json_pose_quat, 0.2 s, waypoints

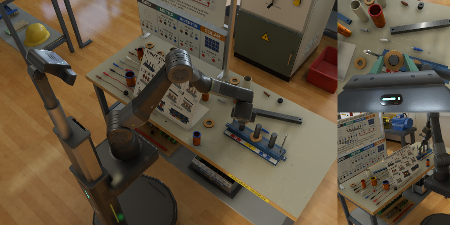R 552 -356 132, 51 21 -84, 37 -93 0, 57. Base. Camera -407 -827 1437, 44 46 -77, 68 -73 -5
{"arm": {"position": [0.552, -0.356, 0.132], "rotation": [0.056, -0.941, -0.181, -0.281], "gripper": 0.057}, "base": [0.000, 0.000, 0.000]}

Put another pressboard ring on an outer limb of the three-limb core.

{"arm": {"position": [0.552, -0.356, 0.098], "rotation": [0.055, -0.941, -0.180, -0.281], "gripper": 0.045}}
